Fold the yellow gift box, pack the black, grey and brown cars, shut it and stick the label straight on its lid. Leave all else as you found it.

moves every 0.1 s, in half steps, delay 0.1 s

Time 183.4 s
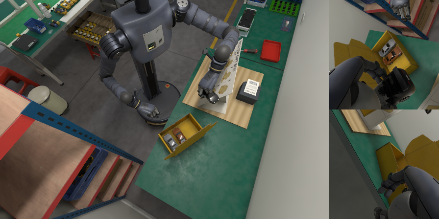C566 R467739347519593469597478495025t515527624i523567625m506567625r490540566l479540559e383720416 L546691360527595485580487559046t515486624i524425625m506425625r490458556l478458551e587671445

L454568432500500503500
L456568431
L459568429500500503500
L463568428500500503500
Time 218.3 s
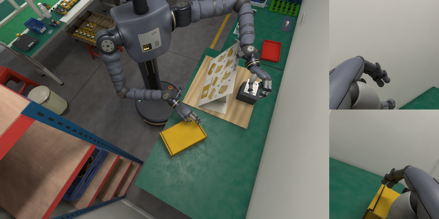C566 R533733337554576463545437437078t515499624i524591626m506592626r490541566l479539560e418725386 L604672347482561423438554557031t515476624i524430626m507430625r490460566l479460560e598645477

R533500457500510500500e549488492 L574502538495498503500
R525500463499508498500t499505501e538490495 L561502530
R522500465499508498500t499505500e534490493 L559500527500498503500
R523500459500508500500t498504500e539488492 L573500529501500502500
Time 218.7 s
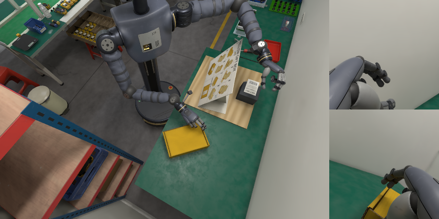C566 R541733327551576459540437434076t516501625i524591626m506592626r490541566l479539560e429722384 L621673356481558421435553554031t515476624i524430626m507430625r490460566l479460560e596649484

R525500453498508501500e543484489 L590502534506504501500
R525500455498508501500e536478479 L598506538509510496500
R518498463500508500500e525476470 L594514541512514489500e507514473
R507488485t498503500e510486480 L570536550510516483500
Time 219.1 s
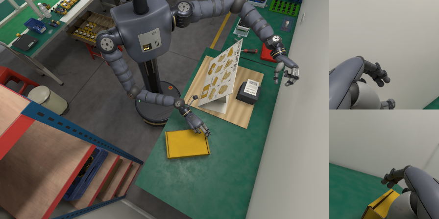C566 R546733318548576456536437431074t516502625i524591626m506592626r490541566l479539560e437719381 L640674364479561424437551559031t515476624i524430626m507430625r490460566l479460560e596651483

R500474510e500498493 L547556562507518475500
R494450516e493498490 L523564570500516473500
R486432508501496502500t500499500e485492476 L504574574496514473500
R457448484505488504500t501497500e452486453 L496578574491512474500
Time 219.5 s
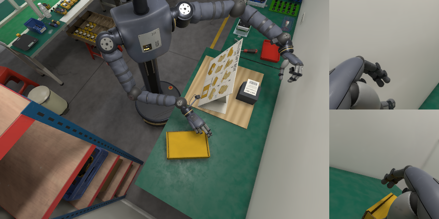C566 R547727317547576455535437430072t514505625i524591626m506592626r490541566l479539560e438717377 L652685377480568430455557568031t515476624i524430626m507430625r490460566l479460560e596655482

R428474465509480506500e413478434 L488578570490510475500
R413490454513476508500e399470432 L484578568490508475500
R410492454513474508500e397458436 L482578567489508474500
R414490456513474508500 L483572562488508477500
